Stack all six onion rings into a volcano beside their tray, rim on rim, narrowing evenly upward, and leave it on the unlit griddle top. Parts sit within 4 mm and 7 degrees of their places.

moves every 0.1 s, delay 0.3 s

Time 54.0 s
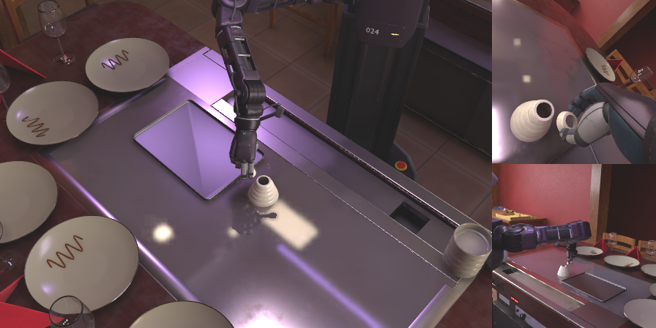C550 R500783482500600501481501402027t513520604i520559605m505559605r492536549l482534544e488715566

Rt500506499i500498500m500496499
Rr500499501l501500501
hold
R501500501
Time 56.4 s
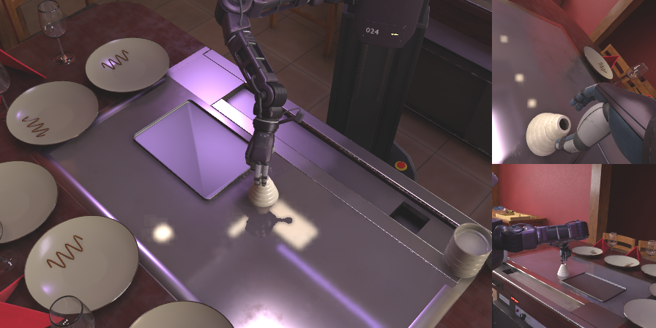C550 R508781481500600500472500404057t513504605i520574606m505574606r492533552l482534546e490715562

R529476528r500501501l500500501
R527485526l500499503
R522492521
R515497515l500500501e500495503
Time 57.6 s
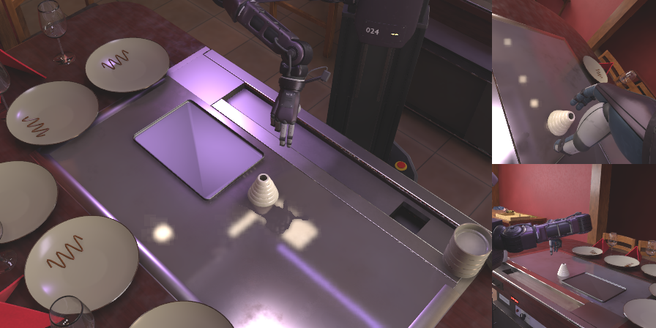C550 R524763496500600500472500404059t513503605i520575605m505575605r492534555l482533550e487705570

R501499500
hold
hold
hold
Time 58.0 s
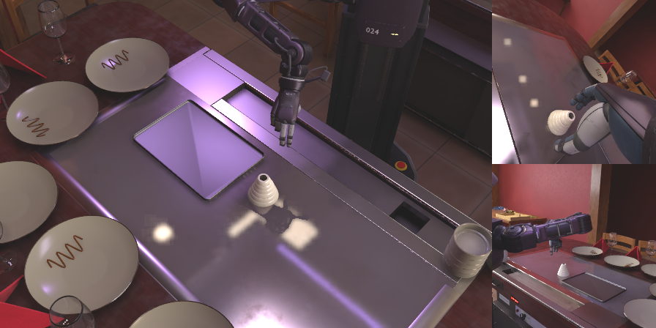C550 R524763496500600500472500404059t513503605i520575605m505575605r492534555l482533550e487705570

hold
hold
hold
hold
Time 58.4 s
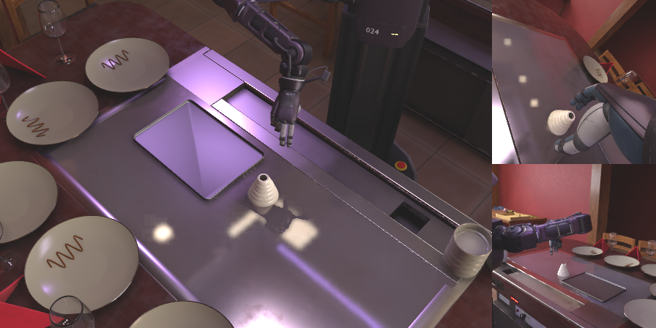C550 R524763496500600500472500404059t513503605i520575605m505575605r492534555l482533550e487705570

done
